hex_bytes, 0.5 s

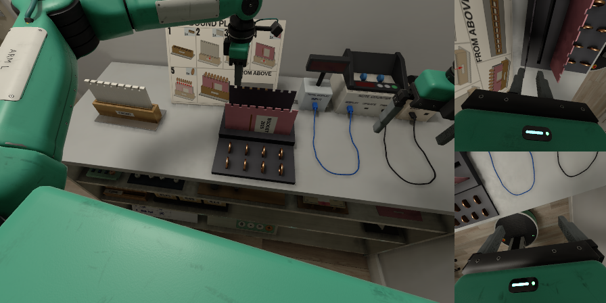R 377 315 270, 0 100 0, 96 0 -27, 110. L 35 383 550, -1 100 0, -16 0 -99, 26. Base. Camera 1327, 0 82 57, 100 0 0

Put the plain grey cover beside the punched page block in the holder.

80180B803807800800000BB878F7EC7F68107E4C42800800800
